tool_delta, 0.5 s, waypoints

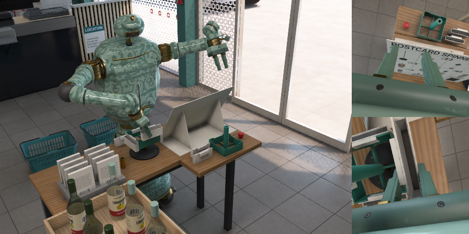R -166 852 1496, 33 91 23, 57 0 -82, 26. L 230 631 1799, 28 89 -37, -80 0 -60, 40. Base. Camera 1772, -2 46 89, 100 3 0

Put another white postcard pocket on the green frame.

R493495520502500495495 L500500500 B500500500
